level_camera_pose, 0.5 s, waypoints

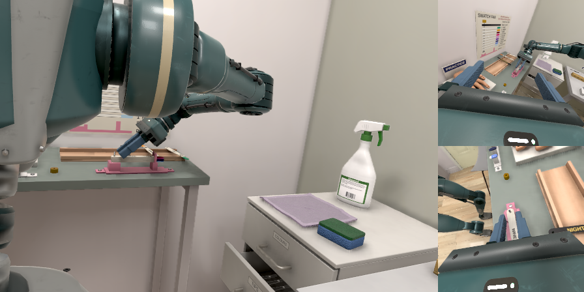R -228 261 944, -68 66 -31, -42 0 91, 22. L -519 46 741, 62 18 77, 78 -4 -62, 110. Camera 318, 3 22 98, 99 -13 0
R443565486432566469458500591022 L370511435562518577578496438110

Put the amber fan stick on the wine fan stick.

R444556489429566478471500596021
